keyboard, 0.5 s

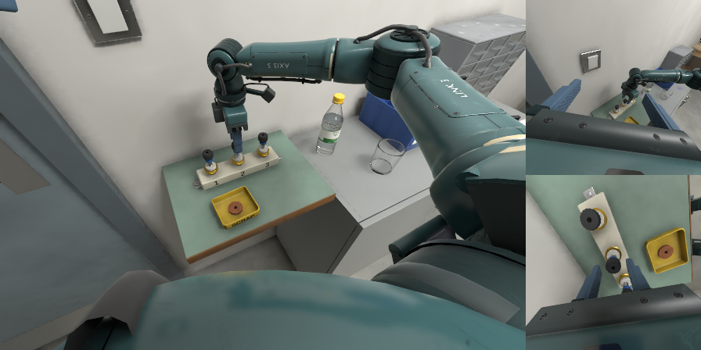R -71 395 463, 0 100 1, 27 1 -96, 45. L -266 34 242, 29 33 90, 94 10 -34, 110. Base. Head -27 49. Camera 510, 0 75 66, 100 0 0

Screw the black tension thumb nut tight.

R> d35 r75 s6 i3 q12
